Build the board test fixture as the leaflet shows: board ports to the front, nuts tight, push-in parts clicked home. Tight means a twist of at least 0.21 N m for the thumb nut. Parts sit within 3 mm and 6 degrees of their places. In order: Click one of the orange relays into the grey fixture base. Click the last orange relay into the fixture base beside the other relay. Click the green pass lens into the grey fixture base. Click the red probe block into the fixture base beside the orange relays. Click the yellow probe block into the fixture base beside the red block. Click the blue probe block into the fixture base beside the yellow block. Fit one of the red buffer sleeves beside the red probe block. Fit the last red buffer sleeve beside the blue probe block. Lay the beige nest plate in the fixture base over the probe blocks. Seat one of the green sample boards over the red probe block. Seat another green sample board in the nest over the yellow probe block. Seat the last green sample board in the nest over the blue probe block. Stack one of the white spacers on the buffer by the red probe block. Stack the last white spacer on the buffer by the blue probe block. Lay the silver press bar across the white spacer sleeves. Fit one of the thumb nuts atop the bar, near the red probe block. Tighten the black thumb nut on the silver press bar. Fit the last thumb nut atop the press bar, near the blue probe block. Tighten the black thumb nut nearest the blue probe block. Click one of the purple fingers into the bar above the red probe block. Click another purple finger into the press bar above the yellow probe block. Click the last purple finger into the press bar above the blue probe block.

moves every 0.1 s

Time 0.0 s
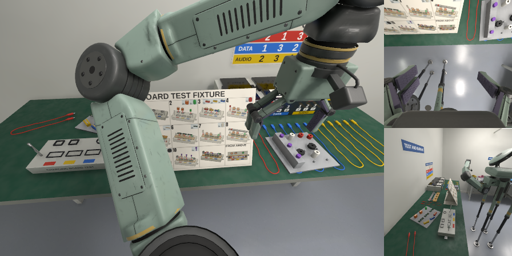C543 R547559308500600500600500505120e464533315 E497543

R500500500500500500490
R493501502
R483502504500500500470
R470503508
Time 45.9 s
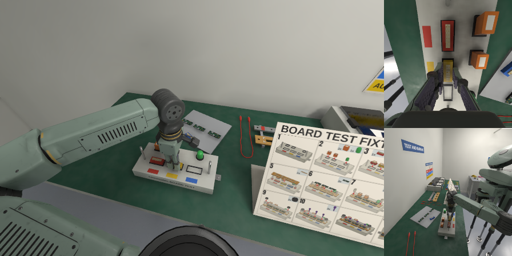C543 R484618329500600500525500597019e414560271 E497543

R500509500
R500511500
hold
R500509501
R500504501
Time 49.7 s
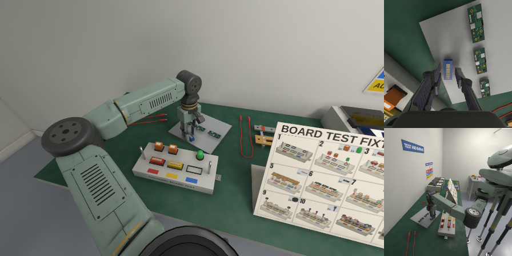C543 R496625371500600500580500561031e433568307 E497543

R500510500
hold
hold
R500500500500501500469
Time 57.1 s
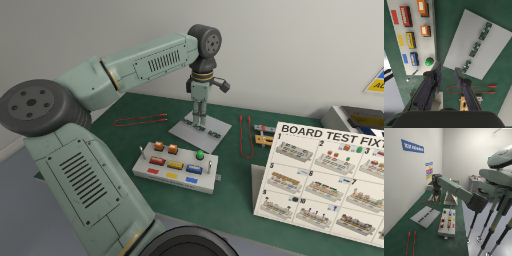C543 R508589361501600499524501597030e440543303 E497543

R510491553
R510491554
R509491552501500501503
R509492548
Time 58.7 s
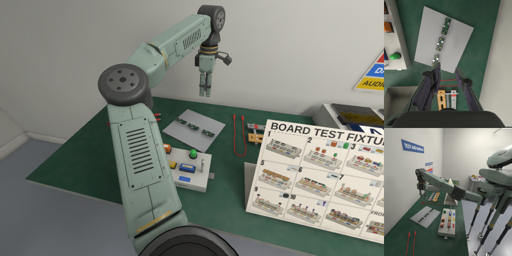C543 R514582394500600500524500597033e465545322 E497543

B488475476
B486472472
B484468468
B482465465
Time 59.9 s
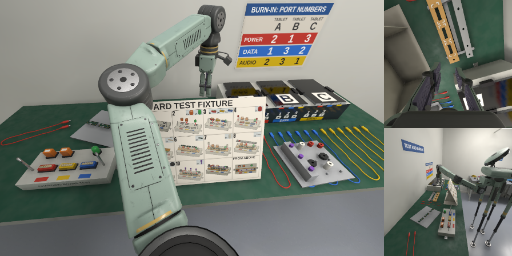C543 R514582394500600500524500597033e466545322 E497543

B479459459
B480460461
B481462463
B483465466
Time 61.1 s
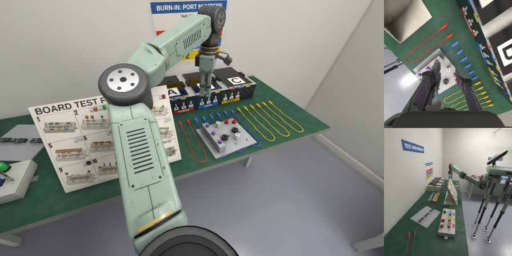C543 R514582394500600500524500597033e465545322 E497543

hold
hold
hold
hold
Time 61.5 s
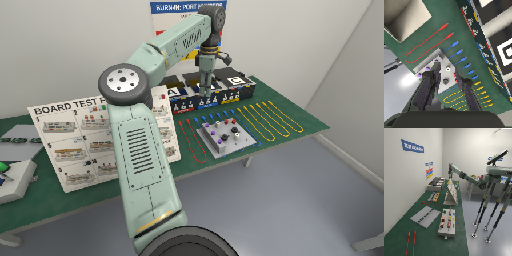C543 R514582394500600500524500597033e465545322 E497543

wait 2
E504500
E524498
E554496
E581494
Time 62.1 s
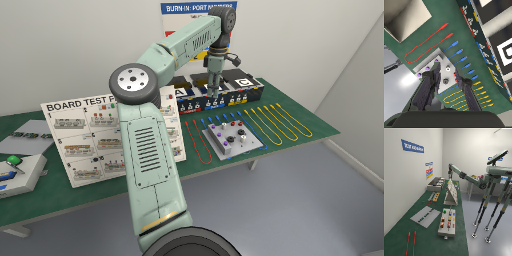C543 R528582392500600500532500595033e473545324 E502543

E591493
E578494
E550496
hold
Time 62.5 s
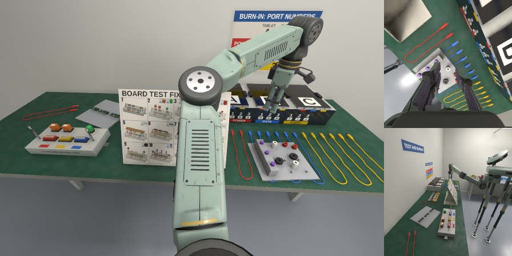C542 R581583373500600500562500579033e506545327 E521541

hold
hold
hold
hold
hold
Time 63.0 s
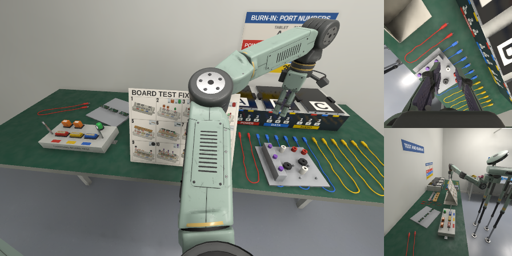C541 R585583371500600500564500577033e510545327 E523541

R507507498
R516515495
R526524491
R532529489500501500500
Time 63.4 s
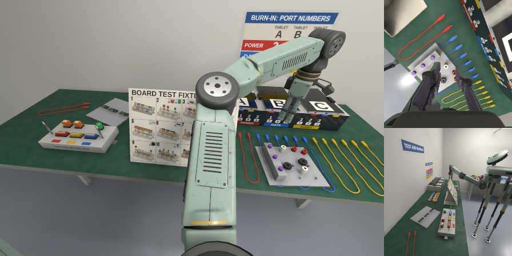C541 R593590368500600500564500577033e513548328 E523541

R534533489
R534533489
R533531489
R530528490501501500500
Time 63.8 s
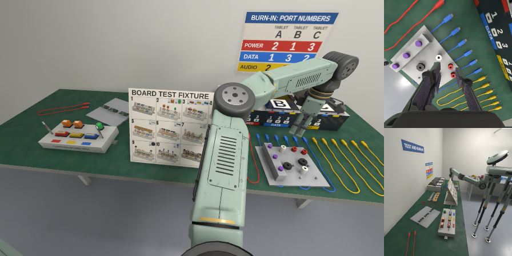C541 R607604364500600500565500576033e524555329 E523541

R522520493
R515514495
R507507498
hold
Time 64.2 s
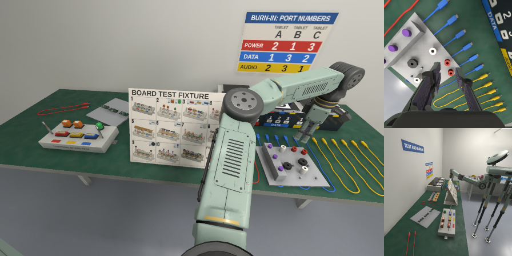C541 R613609362499600500565500576033e529558328 E523541

R500499500
hold
hold
hold
R500508499
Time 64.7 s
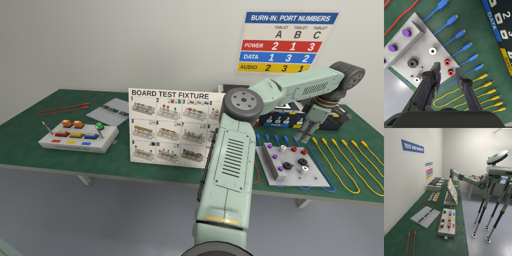C541 R613609362500600501565500576033e529558328 E523541

R500517499
R500523499
R500525499
R500525499
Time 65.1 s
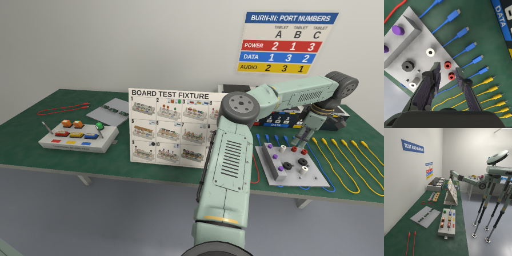C541 R613617361500600500566500576033e528562330 E523541

R500525499
R500521499
R500516500
R500509500
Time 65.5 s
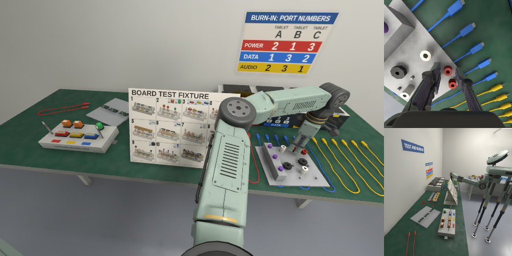C541 R613626361500600501565500576033e528566331 E523541

hold
hold
R500500500500501500467
hold
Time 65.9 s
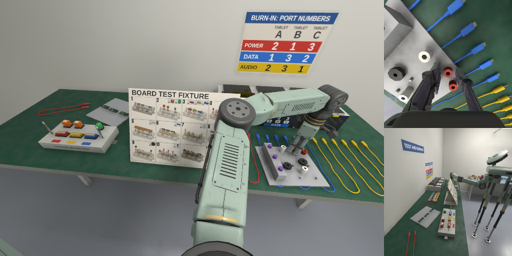C541 R613627361500600500566500575032e528566331 E523541

hold
hold
hold
hold
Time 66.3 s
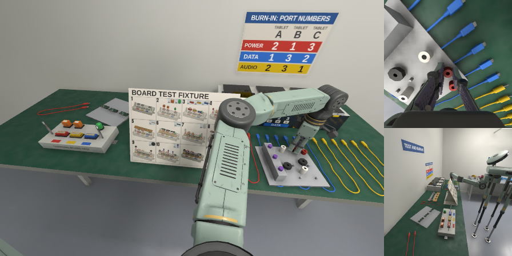C541 R613627361500600500566500575018e528566331 E523541

hold
hold
hold
hold
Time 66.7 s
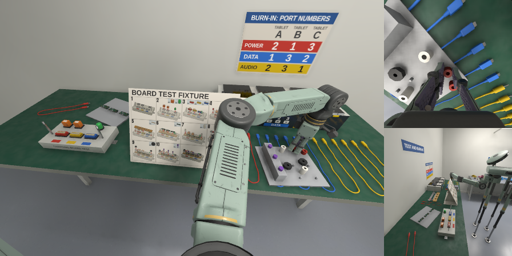C541 R613627361500600500566500575017e528566331 E523541

R500490500
R500481500
R500473500
R500470500499501500500
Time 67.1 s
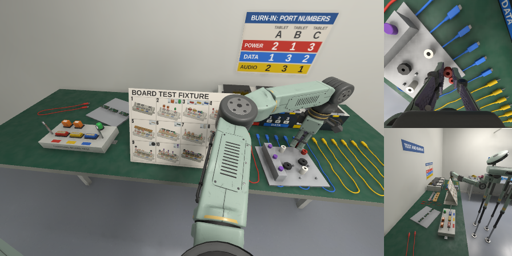C541 R613619361500600500566500575017e528563330 E523541

R499464501499504500500
R497461502500507500500
R495456502500510500500
R495455502500511500500
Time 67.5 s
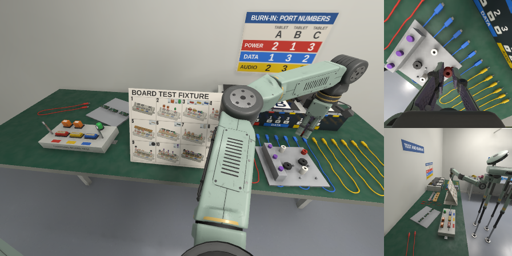C541 R611601362500600500575500567017e529556328 E523541

R495457503500511500500
R496465502500510501500
R497474502500507501500
R499483501500504500500
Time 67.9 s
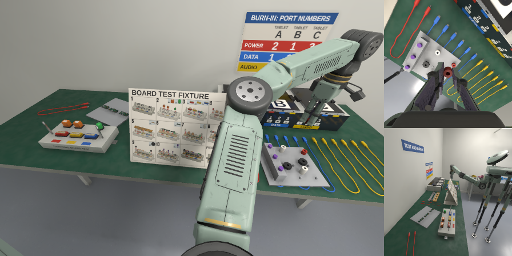C541 R610588363500600500582500557017e531549325 E523541

R499492501500502500500
R500497500
hold
hold
hold
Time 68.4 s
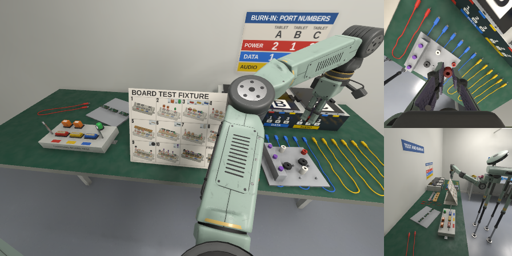C541 R610586363500600500583500556017e531548325 E523541

B500502505
B500506512
R499500501 B501510522
B501513530
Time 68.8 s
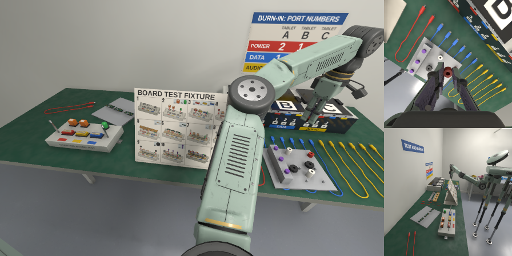C541 R610586363500600500583500556017e531549325 E523541

B501517539
B500520547
B500524555
B500526561
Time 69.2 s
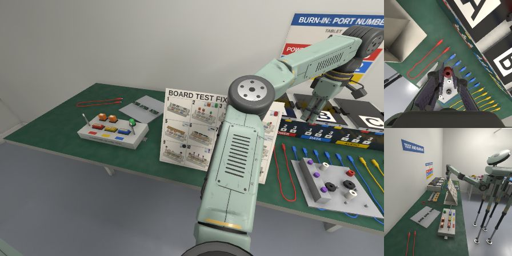C541 R610586363500600500583500556017e531549325 E523541

B500529568
B500531571
B500533576
B500534578
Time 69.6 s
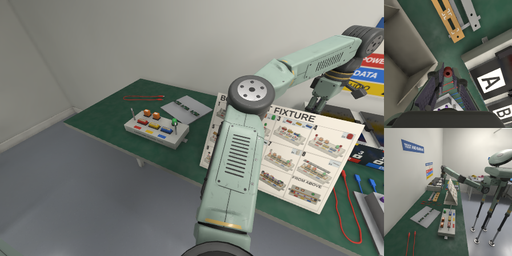C542 R610586363500600500583500556017e531549325 E523541

B500535582
B500535581
B500535581
B500534580
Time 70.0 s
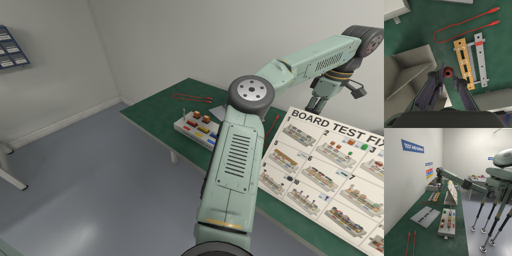C542 R610586363500600500583500556017e531549325 E523541

B500534578
B500532573
B500530569
B500527564
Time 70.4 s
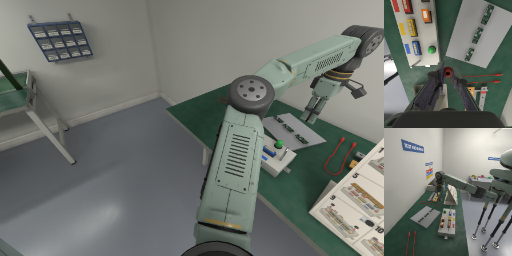C542 R610586363500600500583500556017e531549325 E523541

B500525560
B500522551
B501520545
B501516536
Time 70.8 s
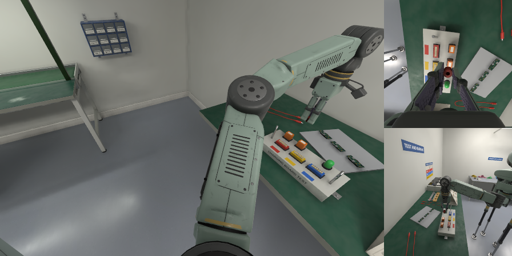C541 R610586363500600500583500556017e531549325 E523541

B501512528
B500508520
B500504510
hold
